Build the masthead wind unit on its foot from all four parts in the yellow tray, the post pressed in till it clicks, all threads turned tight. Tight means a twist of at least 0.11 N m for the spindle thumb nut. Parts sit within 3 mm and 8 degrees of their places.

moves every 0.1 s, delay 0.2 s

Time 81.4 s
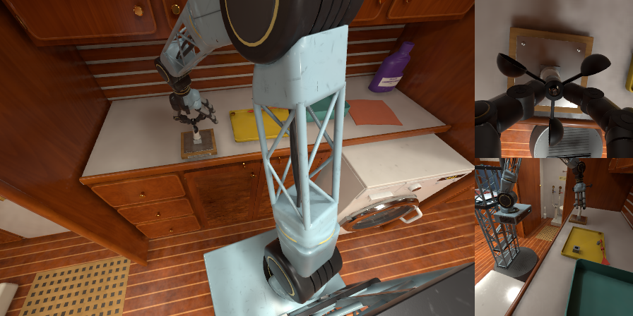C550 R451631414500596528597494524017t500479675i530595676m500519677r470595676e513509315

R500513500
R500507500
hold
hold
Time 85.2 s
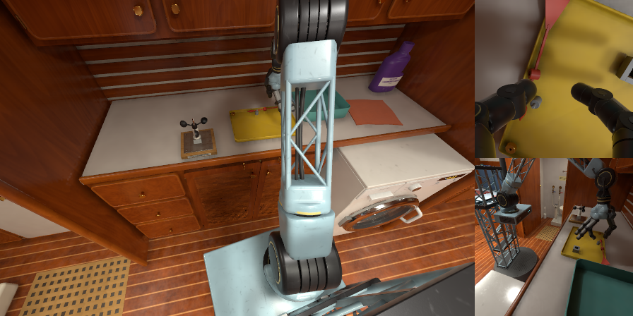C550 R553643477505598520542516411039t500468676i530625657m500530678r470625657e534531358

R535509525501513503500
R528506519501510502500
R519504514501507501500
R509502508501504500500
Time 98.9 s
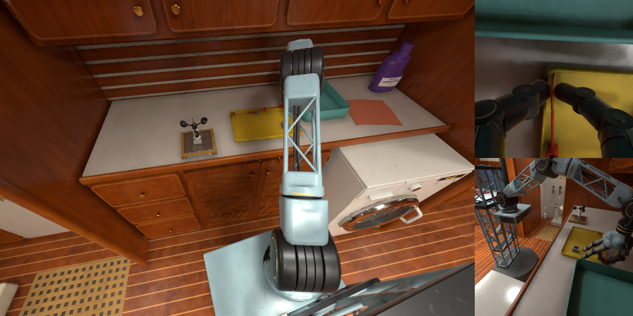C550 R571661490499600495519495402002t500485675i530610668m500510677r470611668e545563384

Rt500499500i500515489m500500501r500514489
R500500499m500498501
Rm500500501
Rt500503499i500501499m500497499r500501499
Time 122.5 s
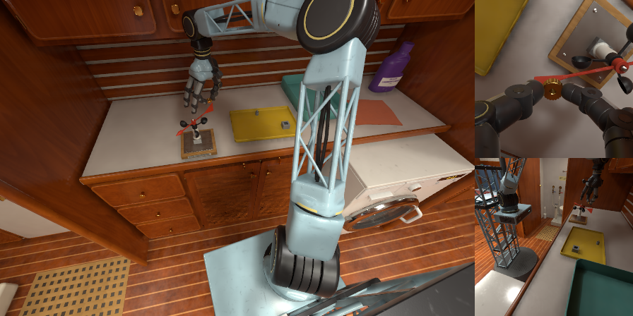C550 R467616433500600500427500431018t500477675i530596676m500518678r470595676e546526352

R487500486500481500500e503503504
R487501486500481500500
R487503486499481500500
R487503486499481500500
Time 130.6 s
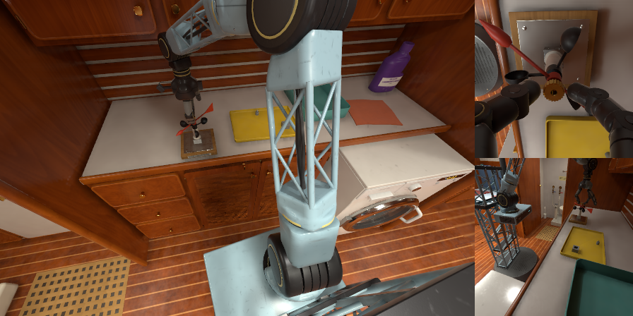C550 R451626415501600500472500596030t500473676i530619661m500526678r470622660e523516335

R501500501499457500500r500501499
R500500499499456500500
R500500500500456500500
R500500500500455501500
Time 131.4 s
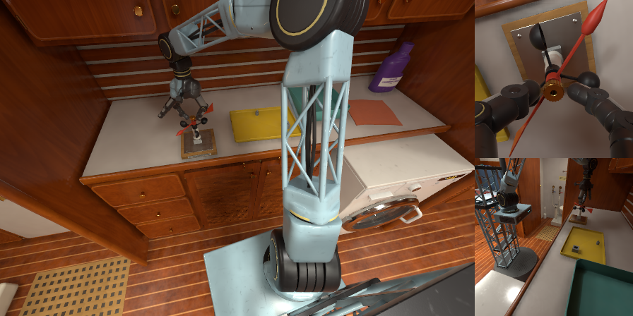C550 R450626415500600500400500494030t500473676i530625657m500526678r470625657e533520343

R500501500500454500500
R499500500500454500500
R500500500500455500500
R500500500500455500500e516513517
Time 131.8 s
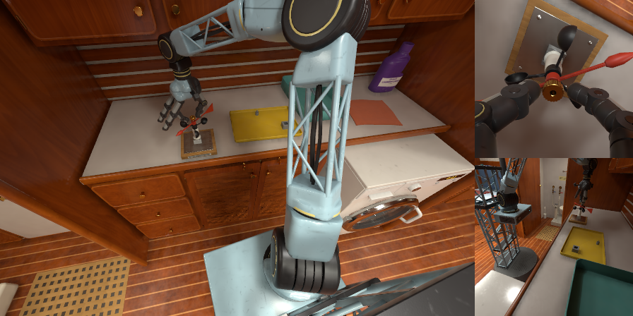C550 R451626415500600500421500438030t500473676i530625657m500526678r470625657e538523347

R500501500500454500500
R501501501500454500500
R500500499500465500500
R499500499500484500500
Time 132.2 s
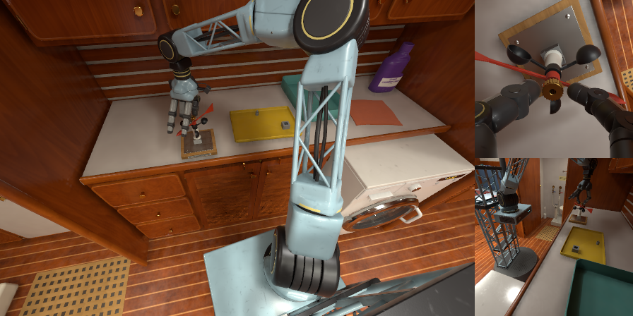C550 R451626415500600500479500402030t500473676i530625657m500526678r470625657e544528354

hold
R500500500
hold
R501500500500501500500t500503500m500496500
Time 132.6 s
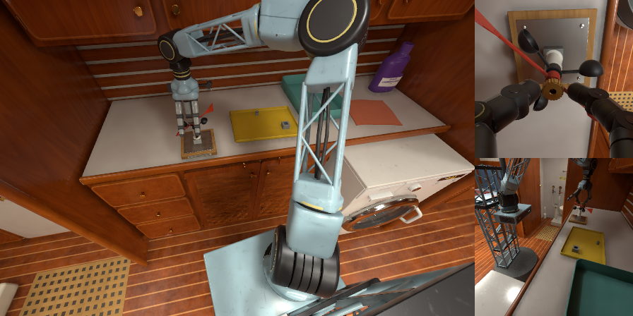C550 R450626415500600500511500401030t500473676i530625657m500526678r470625657e547531357

R500500500500502500500t500507500m500493500
R500500500500503500500t500510500m500490500
R500500500500503500500t500501500m500497499
R501500500500504500500t500508496i500497503m500485493r500496504
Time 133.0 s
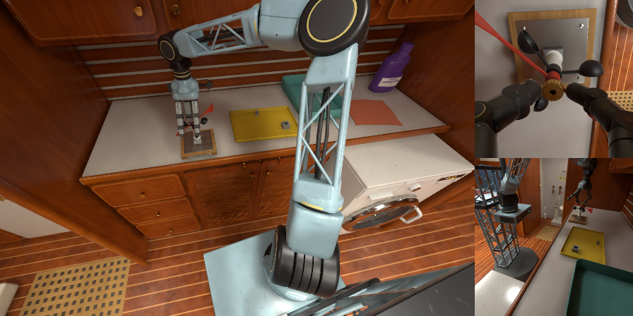C550 R451626415500600500509500400022t500476676i530625657m500521678r470625657e547530357

R501501500499506500500t500518492i500493506m500472486r500493506
R500500500500518500500t500523489i500491508m500465482r500493506
R500499500500535500500i500492506m500467483r500492506
R500499499500544500500t500523490i500492506m500465482r500492506e487488486
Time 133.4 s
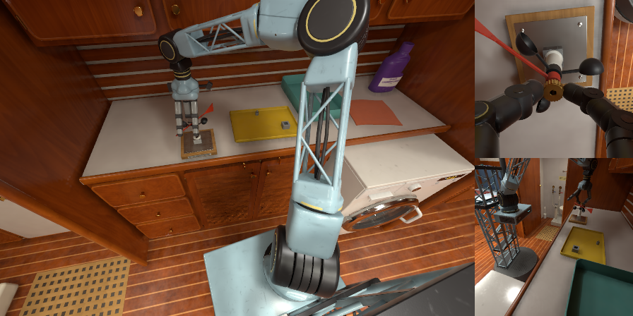C550 R451626415500600500503500400019t500477675i530622659m500519677r470622660e547530357

R500499500500546500500i500492506r500492506
R501499500500546500500i500492505r500492505
R500499500500546500500i500493505r500492505
R501499500500546500500
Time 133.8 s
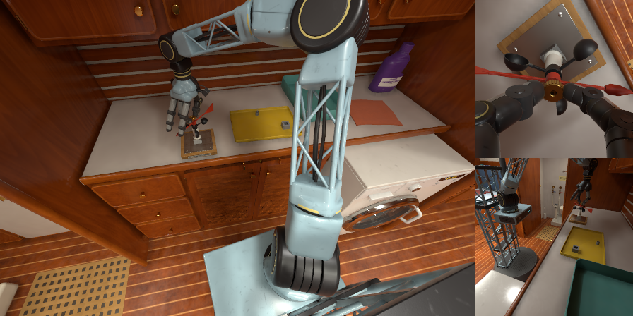C550 R450626415500600500439500421018t500478675i530611668m500519677r470611668e539524349

R500499499500545500500i500496502r500493504
R500499499500545499500i500501499e488494489
R501499500500545499500
R501499500500545500500i500498501r500497502
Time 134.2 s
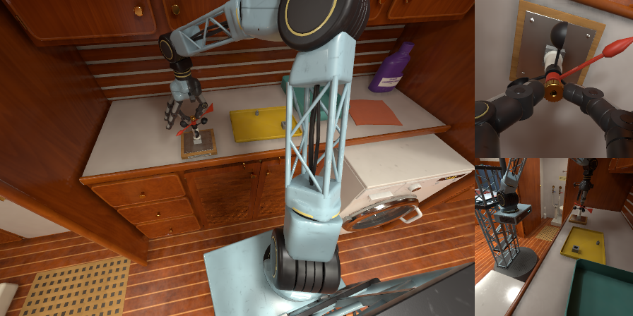C550 R451626415500600500403500477018t500478675i530604673m500519677r470603673e533520344

R500498499500546500500
R500499499500545500500
R500499499500544500500i500497502r500500499
R500498499500544500500
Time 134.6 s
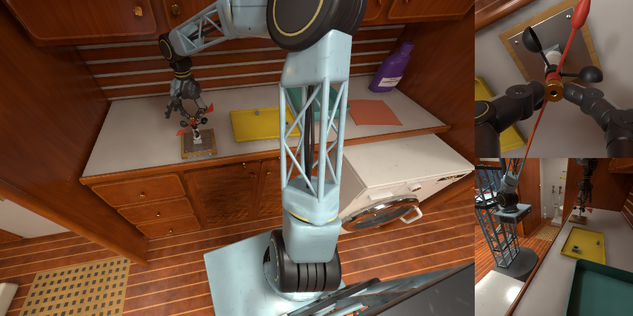C550 R451626415500600499407500537018t500478675i530604672m500519677r470599675e529518340

R500499500500543500500e492497493
R500498499500543499500i500500499r500496501
R500498499500544500500
R500499499500544500500i500500499
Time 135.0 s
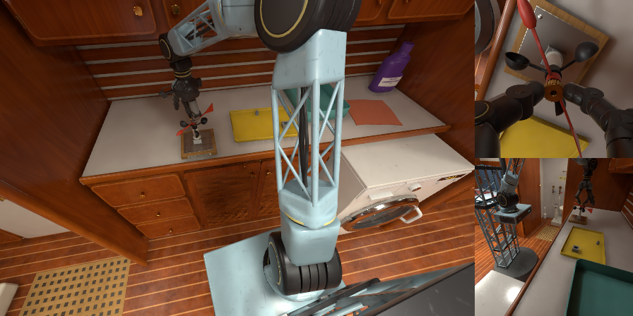C550 R451626415500600500457500590018t500478675i530601674m500519677r470599674e524516335

R500498499500543500500i500496502r500499501
R500498500500543500500i500494503
R500498500500544500500
R500498500500544500500
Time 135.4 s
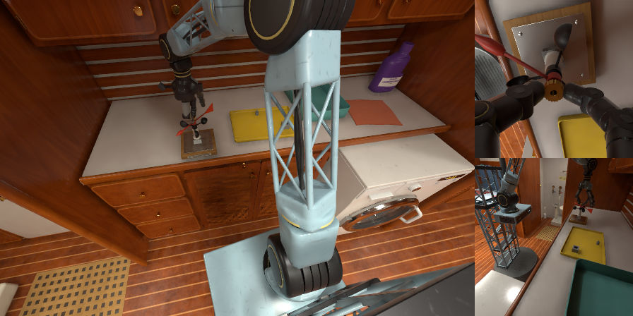C550 R451626415500600500513500599018t500478675i530600674m500519677r470595676e520516333

R500498500500543500500e494499496
R500498500500543500500
R500498500500544500500
R500498500500544500500
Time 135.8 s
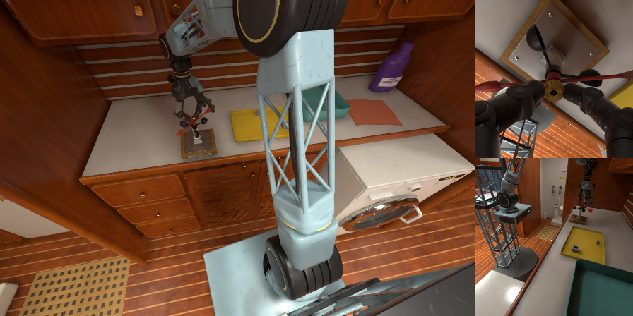C550 R451626415500600500577500564018t500478675i530595676m500519677r470595676e516515330

R500498500500543500500
R500498500500543500500
R500498500500538500500
R500498500500522500500
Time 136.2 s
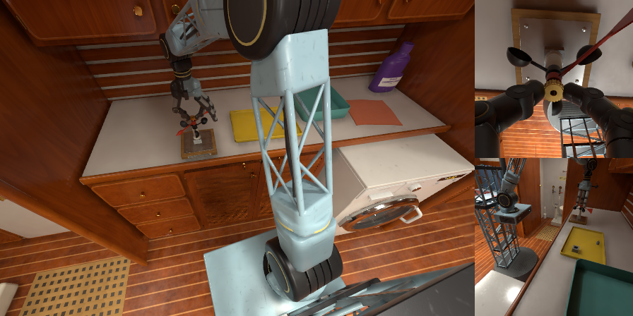C550 R451626415500600500600500504018t500478675i530595676m500519677r470595676e512514327

hold
hold
R500498500500499500500t500521491m500468485
R500498500500498500500t500510497m500485495
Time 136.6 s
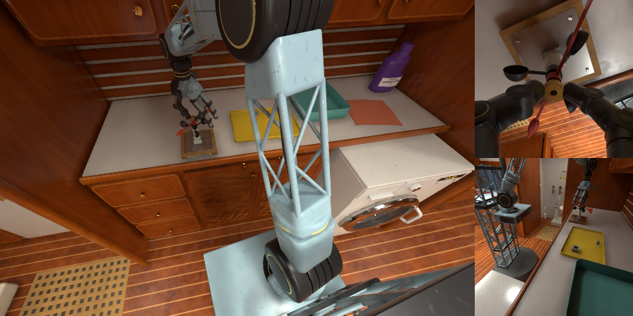C550 R451627415500600500597500476018t500478675i530595676m500519677r470595676e511514326

R500498500500495500500t500499500m500499500
R500498500500490500500m500500499
R500499500500477500500m500500499
R500500500500463500500t500500499m500500499
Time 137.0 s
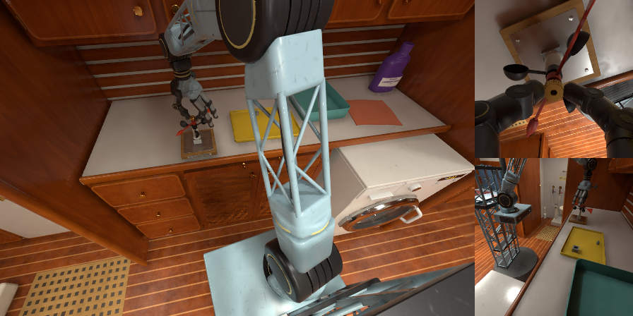C550 R451626415500600500598499481021t500477675i530595676m500521678r470595676e511514327

R501500500500457500500t500498500m500501500e511501507
R501500500500456500500t500498500
R501500500500456501500t500498500
R500500499500456501500
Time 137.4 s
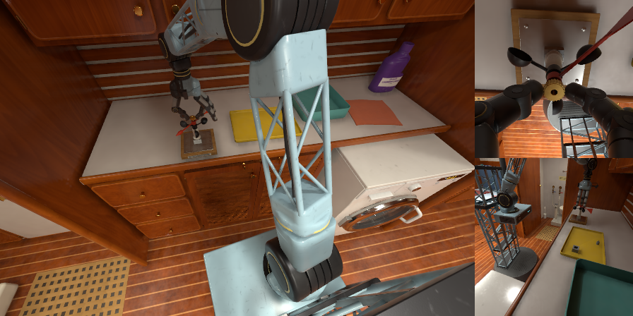C550 R451626415501600500596499527023t500476675i530595676m500522677r470595676e514515328

R500500500500456500500
R500500500500456500500t500501500
R500500500500457500500t500500501i500508496m500501500r500509496
R500500500500457500500t500499500i500512494m500502500r500512494
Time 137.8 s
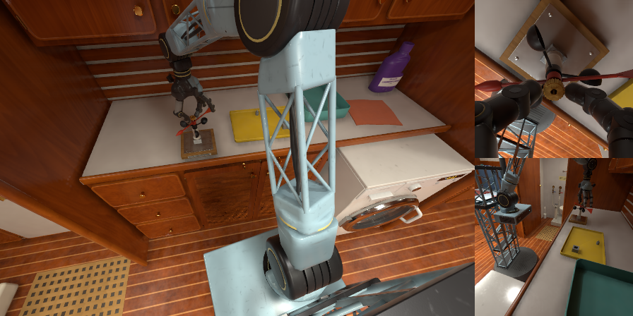C550 R451626415500600500559500581025t500474675i530595676m500523677r470595676e517515331

R500500500500456500500t500499500i500511494e511503509
R500500500499456500500t500499500i500514491r500514491
R501500500500456500500i500514490m500501500r500515490
R500500500500456500500t500499500i500514490r500514489
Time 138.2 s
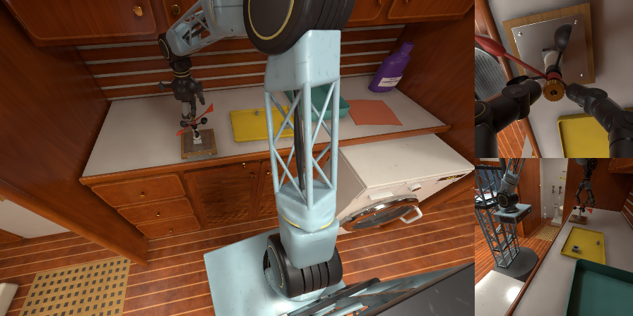C550 R451626415500600500488500599027t500474675i530606671m500524678r470606671e523516335

R500500499500457500500i500510492r500509492
R501500500500457500500i500506495m500501501r500505496
R501500500500456500500
R500500500500456500500i500504496r500505496e513506512
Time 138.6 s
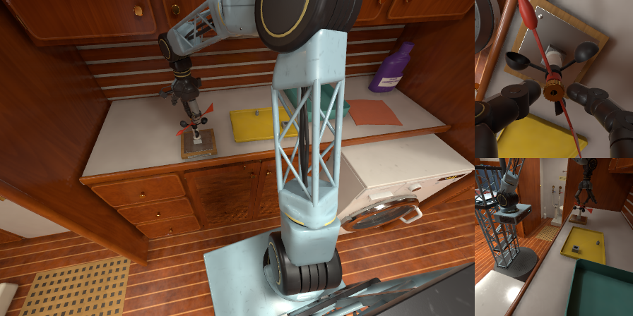C550 R451626415500600500430500571029t500473675i530622659m500525678r470618662e527517337

R500500501500455500500r500505496
R500500500500455500500r500503497
R500500499500455500500i500504496
R500500500500455500500i500503497r500502498
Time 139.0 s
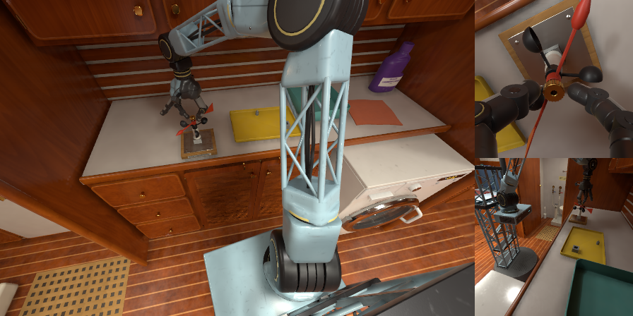C550 R451626415500600500401500511030t500473675i530622660m500526678r470623658e532519342

R501500501500454500500r500504497
R500500500500454500500e515510516
R500500500500455500500r500502498
R500500500500455500500
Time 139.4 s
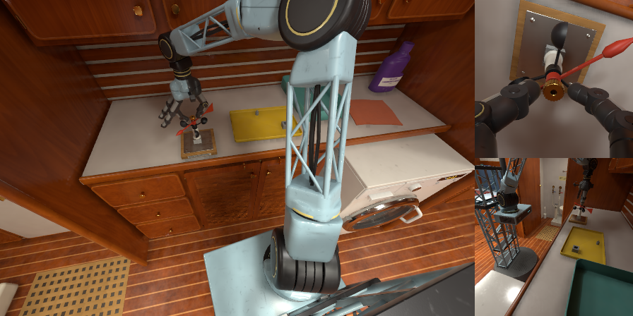C550 R451626415500600500416500445030t500473675i530621660m500526678r470624658e538523347

R500500499500455500500i500503497
R499500500500454500500
R500500501500453500500
R500501500500465500500i500503497e512513515
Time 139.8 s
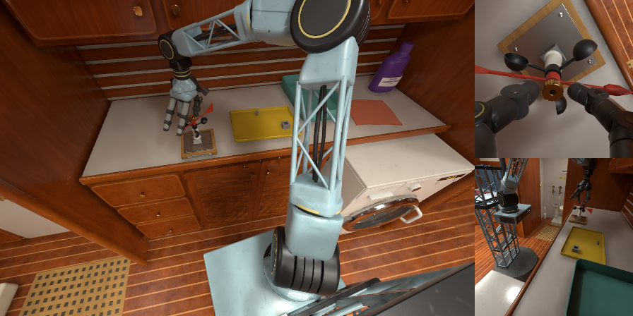C550 R451626415500600500470500405030t500473675i530621661m500526678r470625657e544527354

R500501500500485500500
R500500500500497500500i500503497
Ri500503497
Rt500499501i500506495m500499500
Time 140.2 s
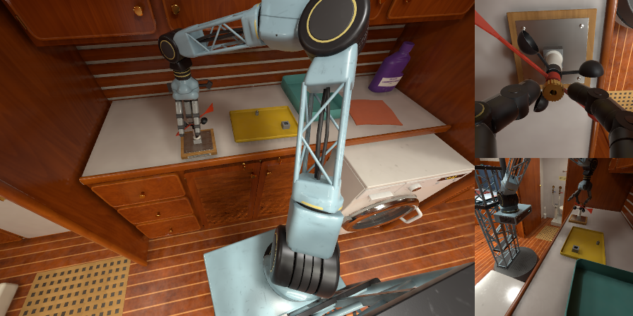C550 R451626415500600500511500401030t500473675i530619662m500526678r470625657e547531357

R501500500500501500500t500503501m500495500
R500500499500502500500t500506500m500492499
R500500499500503500500t500510500m500493500
R500501500500503500500t500502500m500494500
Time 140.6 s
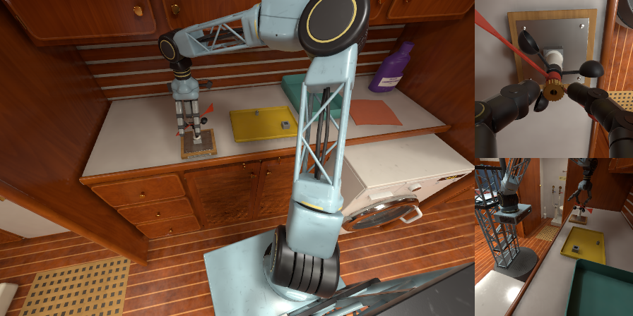C550 R451626415500600500510500401029t500472676i530622660m500525679r470625657e547531357

R500500500500504500500t500505498m500491497r500498501
R500500500500506500500t500514494i500496503m500476489r500494505
R500500500500518500500t500524489i500492506m500464481r500493506
R500500500500534500500t500525489i500492506m500463480r500492506
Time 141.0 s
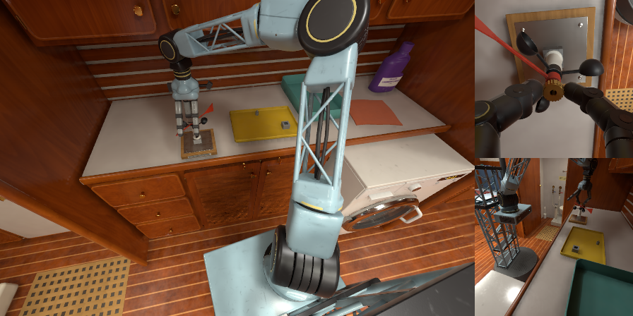C550 R451626415500600500506500400021t500476676i530624657m500520679r470624657e547530357

R500499500500544500500t500525489i500492506m500463480r500492506
R500499500500547500500i500492506r500492506
R500499500500546500500i500492505r500492505
R500499500500545500500i500492505r500492505e487491488
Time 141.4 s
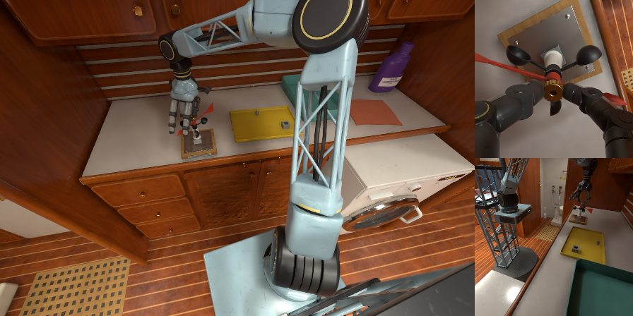C550 R451626415500600500462500408018t500478675i530616664m500519678r470615664e542526352

R501499500500545499500i500492505r500492505
R501499500500546500500i500492505r500492505
R500499499500546500500i500492505r500492504
R501499499500545500500i500493503r500493504
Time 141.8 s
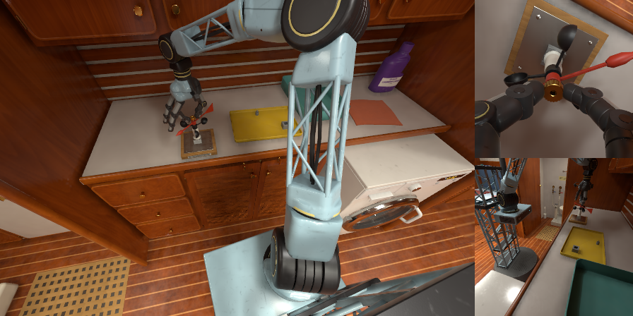C550 R451627415500600500408500461018t500478675i530605671m500519678r470605671e534521344

R501499500500545499500r500494503
R501499499500545499500e489496491
R500499499500545500500i500498501
R501499499500544500500
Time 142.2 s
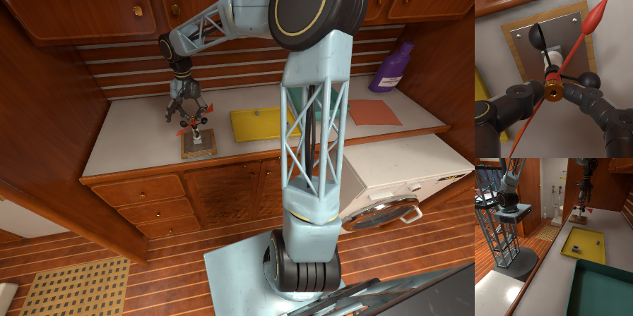C550 R451627415500600500404500529018t500478675i530596675m500519678r470596676e529518340

R500499499500544500500
R500499499500544500500
R501499499500543499500
R500499499500543499500
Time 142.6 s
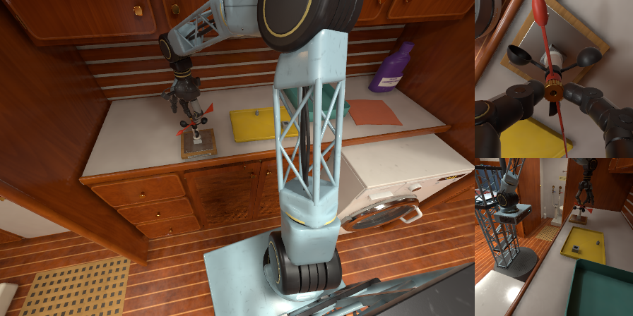C550 R451626415500600500443500582018t500478675i530595676m500519678r470595676e524517336

R500499499500544500500e493498494
R500499499500544500500
R500499499500543500500
R500499499500543500500
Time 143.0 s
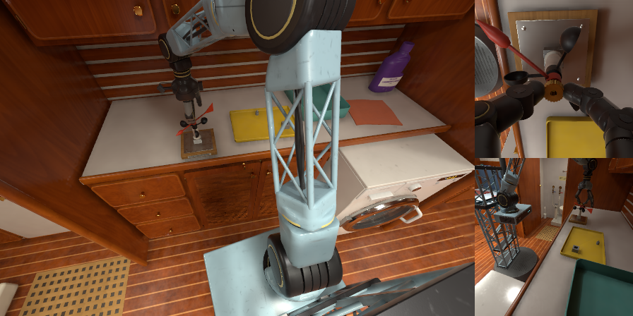C550 R451626415500600500506500600018t500478675i530595676m500519678r470595676e520516333

R500498499500544500500
R500498500500544500500
R500499500500543500500
R500498499500543500500
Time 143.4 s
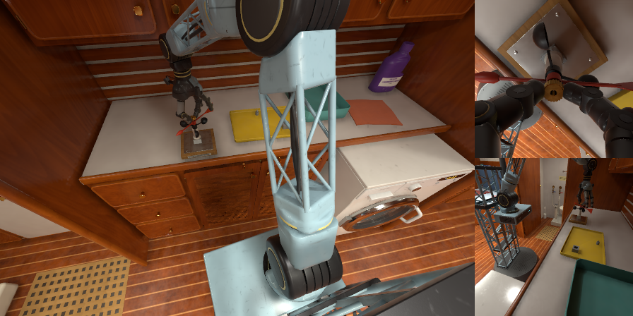C550 R451626415500600500566500575018t500478675i530595676m500519678r470595676e516515330

R500498500500544500500
R500499500500544500500e495499496
R500498500500543500500
R500498500500538500500
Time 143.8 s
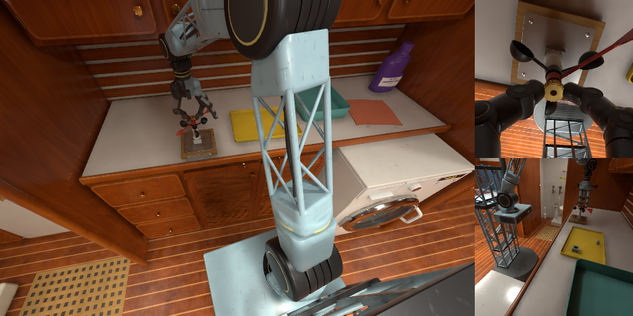C550 R451626415500600500598500519018t500478675i530595676m500519678r470595676e513514328

R500498500500522500500
hold
hold
R500498500500498500500t500522491m500466483
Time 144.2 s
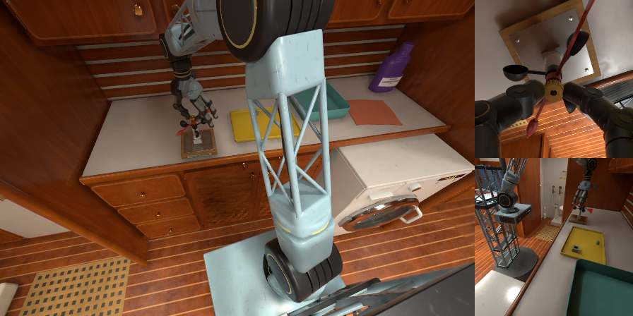C550 R451627415500600500597500475018t500478675i530595676m500519678r470595676e511514327

R500498500500497500500t500510497m500484494
R500498500500495500500t500499500m500499500
R500499500500491500500m500501500
R500499500500477500500
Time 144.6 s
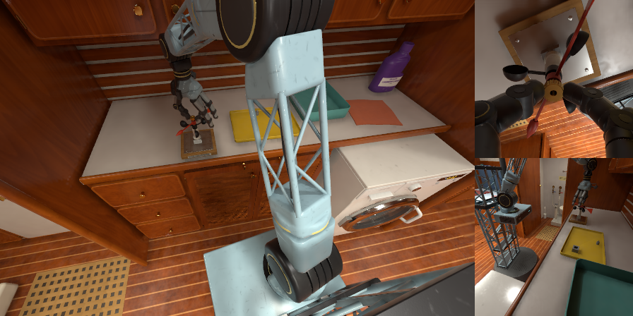C550 R451626415501600499598499478019t500477676i530595676m500519678r470595676e511515327

R500500500500463501500t500500499m500500499
R501500500500457501500t500499499m500500499
R501500500500456500500t500496499m500502499
R500500499500456500500t500495500m500503500
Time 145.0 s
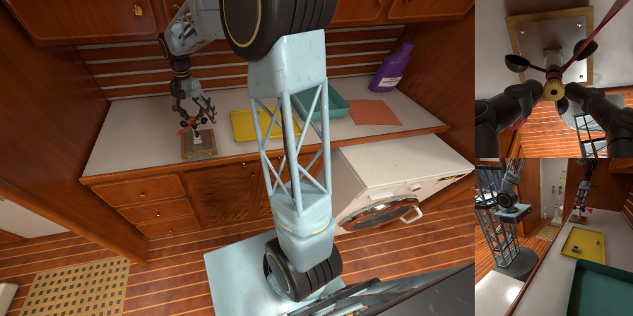C550 R451626415500600500598500519023t500476675i530595676m500522678r470595676e514515328

R500500499500456500500m500502500
R501500500500456500500t500499500i500511494m500502500r500511494e511501508
R500500500500457500500i500519489r500517491
R501500501500457500500t500501500i500520488r500523486
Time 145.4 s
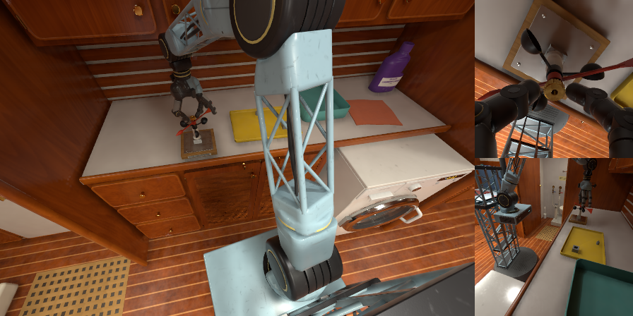C550 R451626415500600500565500576029t500472675i530595676m500524678r470595676e517515331

R500500499500456500500i500518488r500516489
R500500500500456500500t500500501i500511492r500510492
R500500500499456500500i500508494r500505496
R500500500499456500500r500505496
